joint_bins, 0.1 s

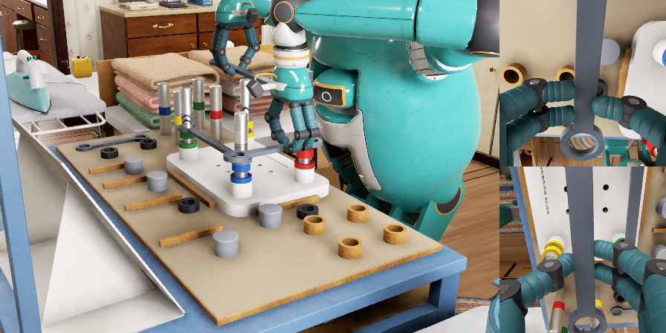R joints 131 55 -74 113 118 -92 88, 371 -49 248, 1 0 -100, 100 1 1, 11, tips 0 -14 144, 12 15 146, -12 15 146. L joints 112 85 -77 115 -73 90 -35, 439 261 167, 0 0 -100, -1 -100 0, 12, tips 0 16 129, 12 -13 131, -12 -13 131. Torso joints 427. Base. Camera 1012 1100 516, -47 -81 -35, -86 51 0

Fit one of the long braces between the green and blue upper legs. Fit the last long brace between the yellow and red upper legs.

126 128 128 134 126 131 132 0 128 128 128 128 128 128 128 128 128 128 128 128 128 128 128 128 0 128 128 128 128 128 128 128 128 128 128 128 128 128
